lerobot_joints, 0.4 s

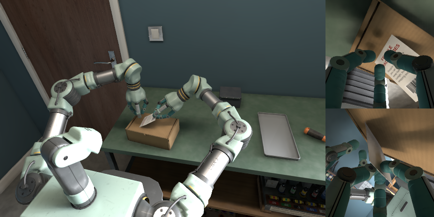R joints 99 31 -85 75 -64 91 -24, 521 -25 964, -26 76 -59, -81 -51 -30, 0, tips 0 -6 146, 8 5 146, -6 4 147. L joints 115 17 -96 78 -107 118 -14, 528 66 953, 0 0 -100, 82 -57 0, 16, tips 0 16 146, 14 -8 146, -14 -8 146. Torso joints 175. Base. Camera -180 -327 1580, 74 28 -61, 29 -95 -9
{"right_j1.pos": 98.9, "right_j2.pos": 30.7, "right_j3.pos": -85.4, "right_j4.pos": 75.3, "right_j5.pos": -63.9, "right_j6.pos": 90.7, "right_j7.pos": -23.7, "right_grip.pos": 0, "right_thumb_x.pos": 0.0, "right_thumb_y.pos": -6.0, "right_thumb_z.pos": 146.3, "right_index_x.pos": 7.8, "right_index_y.pos": 4.7, "right_index_z.pos": 146.3, "right_middle_x.pos": -5.9, "right_middle_y.pos": 3.9, "right_middle_z.pos": 146.6, "left_j1.pos": 115.3, "left_j2.pos": 16.7, "left_j3.pos": -96.3, "left_j4.pos": 78.0, "left_j5.pos": -106.9, "left_j6.pos": 118.4, "left_j7.pos": -13.6, "left_grip.pos": 11, "left_thumb_x.pos": 0.0, "left_thumb_y.pos": 16.2, "left_thumb_z.pos": 146.3, "left_index_x.pos": 13.5, "left_index_y.pos": -8.0, "left_index_z.pos": 146.4, "left_middle_x.pos": -13.5, "left_middle_y.pos": -7.9, "left_middle_z.pos": 146.2, "t1.pos": 175.3, "forward.pos": 0.0, "left.pos": 0.0, "turn_left.pos": 0.0}

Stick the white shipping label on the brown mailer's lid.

{"right_j1.pos": 95.8, "right_j2.pos": 33.4, "right_j3.pos": -85.9, "right_j4.pos": 77.6, "right_j5.pos": -64.6, "right_j6.pos": 89.3, "right_j7.pos": -25.7, "right_grip.pos": 0, "right_thumb_x.pos": 0.0, "right_thumb_y.pos": 1.8, "right_thumb_z.pos": 142.0, "right_index_x.pos": -1.8, "right_index_y.pos": -1.2, "right_index_z.pos": 140.0, "right_middle_x.pos": 4.6, "right_middle_y.pos": -2.6, "right_middle_z.pos": 140.0, "left_j1.pos": 110.7, "left_j2.pos": 13.5, "left_j3.pos": -95.1, "left_j4.pos": 79.6, "left_j5.pos": -108.2, "left_j6.pos": 114.3, "left_j7.pos": -6.6, "left_grip.pos": 11, "left_thumb_x.pos": 0.0, "left_thumb_y.pos": 16.3, "left_thumb_z.pos": 146.3, "left_index_x.pos": 14.0, "left_index_y.pos": -8.1, "left_index_z.pos": 146.5, "left_middle_x.pos": -13.8, "left_middle_y.pos": -8.2, "left_middle_z.pos": 146.3, "t1.pos": 175.3, "forward.pos": -0.1, "left.pos": 0.1, "turn_left.pos": 0.0}
